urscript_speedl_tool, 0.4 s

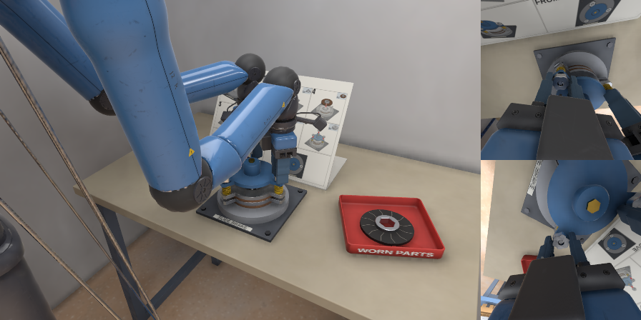R 75 468 699, 0 100 -1, -17 0 99, 33. L 11 468 815, 0 100 0, 63 0 -78, 33. Base. Camera 586, -2 52 85, 100 4 0

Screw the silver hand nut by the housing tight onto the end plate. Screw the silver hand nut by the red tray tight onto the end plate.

speedl(in_tool([0.000, -0.001, 0.000, 0.00, 0.01, 2.07]), a=5) # right
rq_move(252) # right
speedl(in_tool([0.000, 0.000, 0.000, 0.00, 0.00, 2.06]), a=5) # left
rq_move(255) # left
set_base([0.000, 0.000, 0.000])
